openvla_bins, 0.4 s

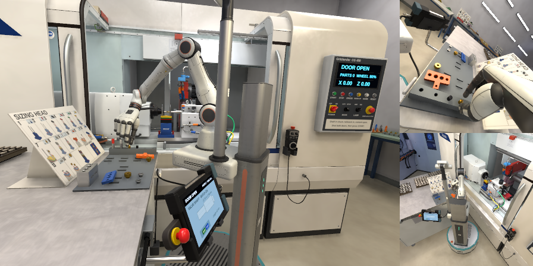R -389 51 1065, -12 99 12, -12 11 -99, 7, tips 21 46 177, 22 87 178, 9 62 105, -14 57 94, -30 56 84. Base. Camera 1273, 4 -98 -20

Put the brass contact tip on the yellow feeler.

128 138 130 128 128 127 14 128 128 128 128 128 128 128 128 128 128 128 128 128 128 128 128 128 128
